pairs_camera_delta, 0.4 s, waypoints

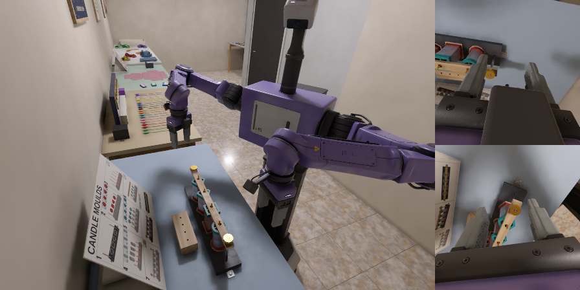R -154 -13 905, -3 85 52, 60 -40 69, 60. L 146 186 596, -3 85 52, 34 50 -80, 60. Base. Camera 718, 3 -85 -52

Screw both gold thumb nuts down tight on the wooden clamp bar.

done
